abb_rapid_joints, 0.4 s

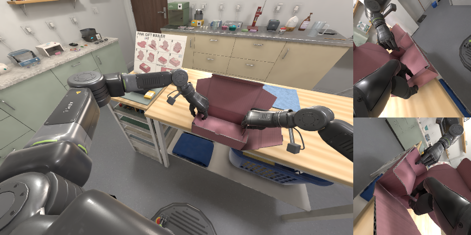R joints 75 45 -75 95 93 -48 -53, 541 -106 903, 38 8 -92, 2 100 9, 0, tips 13 41 121, 17 53 124, 7 45 63, -10 42 56, -22 42 51. L joints 91 41 -94 88 114 -54 -58, 520 116 903, 15 0 -99, 4 100 0, 12, tips 15 -30 124, 15 -72 126, 6 -42 70, -10 -40 66, -21 -39 60. Torso joints 265. Base. Head 24 44. Camera 98 33 1354, 61 29 -74, 41 -91 -3
T_ROB_R: MoveAbsJ [75.1,44.7,-75.2,95.4,92.7,-47.8,-52.6], vmax, fine, tool0;
T_ROB_R: g_MoveTo 0.0;
T_ROB_R: Set_thumb [12.8,41.5,121.0];
T_ROB_R: Set_index [17.1,53.1,124.0];
T_ROB_R: Set_middle [6.6,44.8,62.8];
T_ROB_R: Set_ring [-10.3,42.2,55.8];
T_ROB_R: Set_little [-22.0,42.2,50.8];
T_ROB_L: MoveAbsJ [91.3,41.4,-94.5,87.5,114.1,-54.4,-58.3], vmax, fine, tool0;
T_ROB_L: g_MoveTo 12.0;
T_ROB_L: Set_thumb [14.9,-30.4,124.0];
T_ROB_L: Set_index [14.9,-72.4,125.5];
T_ROB_L: Set_middle [6.2,-42.4,69.9];
T_ROB_L: Set_ring [-9.7,-40.3,66.1];
T_ROB_L: Set_little [-21.4,-39.4,59.9];
Set_torso [265.1];
Set_base [0.0,0.0,0.0];
Set_head [24.1,44.0];

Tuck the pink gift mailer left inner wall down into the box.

T_ROB_R: MoveAbsJ [75.2,44.5,-75.3,95.2,93.0,-48.2,-52.8], vmax, fine, tool0;
T_ROB_R: Set_thumb [18.2,63.2,111.0];
T_ROB_R: Set_index [21.3,28.7,110.7];
T_ROB_R: Set_middle [6.6,44.9,63.3];
T_ROB_R: Set_ring [-10.5,42.4,55.6];
T_ROB_R: Set_little [-21.6,42.2,50.7];
T_ROB_L: MoveAbsJ [86.3,43.7,-90.3,86.0,119.9,-53.3,-65.5], vmax, fine, tool0;
T_ROB_L: g_MoveTo 0.0;
T_ROB_L: Set_thumb [16.0,-35.4,123.1];
T_ROB_L: Set_index [15.9,-63.0,124.5];
T_ROB_L: Set_middle [6.2,-43.4,71.9];
T_ROB_L: Set_ring [-9.7,-40.3,64.1];
T_ROB_L: Set_little [-21.4,-39.4,57.9];
Set_base [0.0,-0.1,0.0];
